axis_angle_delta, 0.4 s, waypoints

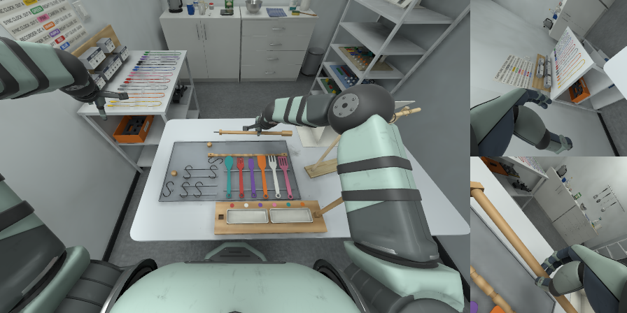R 647 -109 152, 1 -2 -100, 100 1 1, 11, tips 13 28 105, 20 51 105, 5 51 105, -9 36 47. L 563 452 351, 2 31 -95, -87 -47 -17, 65, tips 13 0 105, 20 -78 106, 6 -79 106, -8 -34 55. Base. Head 0 55. Camera 128 1 696, 57 0 -82, 0 -100 0

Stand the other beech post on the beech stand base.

right position: 0.1 -0.2 -0.1; rotation: 0.96 0.24 0.17 0.1; gripper: 0.0; thumb: 0.2 1.7 -0.6; index: -0.1 -0.7 -0.3; middle: 0.0 -0.9 -0.4; ring: 0.0 0.0 0.0
left position: 0.1 -0.2 0.0; rotation: 0.88 0.47 0.03 0.1; gripper: 6.5; thumb: 0.0 0.0 0.0; index: 0.0 0.0 0.0; middle: 0.0 0.0 0.0; ring: 0.0 0.0 0.0
base: -0.9 1.2 -1.8
